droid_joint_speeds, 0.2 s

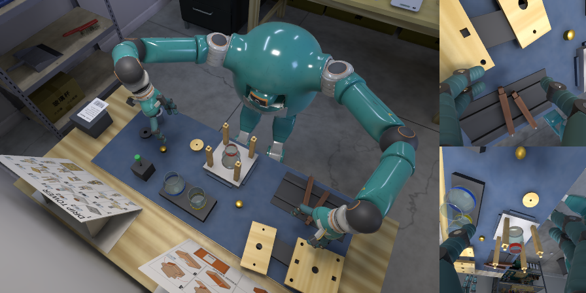R joints 118 80 -54 93 118 -108 -143, 490 -247 233, -6 25 -97, -97 -23 0, 100, tips 0 -59 145, 12 58 147, -12 58 147. L joints 115 69 -69 65 -65 94 -95, 618 260 125, -4 -35 -93, -49 -81 33, 74, tips 0 46 146, 12 -45 147, -12 -45 147. Torso joints 358. Base. Camera 913 129 943, -48 -22 -85, -37 93 -3

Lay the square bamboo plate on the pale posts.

[0.00, 0.00, 0.00, 0.00, 0.00, 0.00, 0.00, 0.21, 0.000, 0.000, 0.000, 0.000, 0.000, 0.000, 0.000, 0.000, 0.000, 0.26, -0.54, -0.35, -1.10, -0.60, 0.20, 0.19, 0.41, 0.000, 0.000, 0.000, 0.000, 0.000, 0.000, 0.000, 0.000, 0.000, 0.000, 0.000, 0.000, 0.00]
